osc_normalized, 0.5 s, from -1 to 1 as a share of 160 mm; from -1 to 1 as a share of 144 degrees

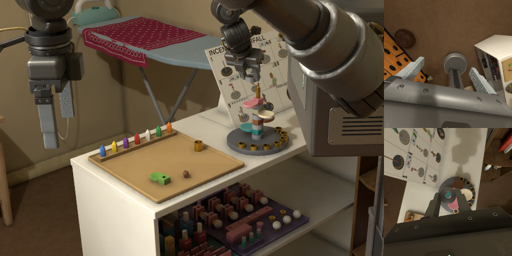R 179 -735 1019, -25 -50 -83, -89 46 0, 36. L 548 285 1301, 0 0 -100, 0 -100 0, 110. Camera 310 1188 1688, 3 -91 -40, -100 -2 -3

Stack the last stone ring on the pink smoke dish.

[-0.102, -0.004, -0.170, 0.000, 0.000, 0.000, 0.52, 0.000, 0.000, 0.000, 0.000, 0.000, 0.000, -1.00]
